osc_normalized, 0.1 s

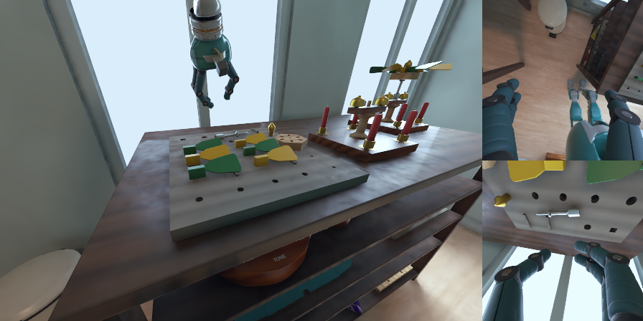R 598 -271 140, 46 -32 -83, 22 94 -25, 35, tips 0 -27 146, 12 26 147, -12 26 147. L 472 243 299, 0 0 -100, 0 -100 0, 126, tips 0 75 145, 12 -74 147, -12 -74 147. Base. Head -35 25. Camera 175 -53 170, 74 -52 -42, -57 -82 0

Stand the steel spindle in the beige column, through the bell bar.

[0.000, -0.001, -0.007, -0.023, 0.036, 0.133, 0.44, 0.000, 0.000, 0.000, 0.000, 0.000, 0.000, 0.000, 0.000, 0.000, 0.000, 0.000, 0.000, 0.000, 0.000, 0.000, -1.00, 0.000, 0.000, 0.000, 0.000, 0.000, 0.000, 0.000, 0.000, 0.000, 0.000, 0.000, 0.000, 0.000, 0.000]
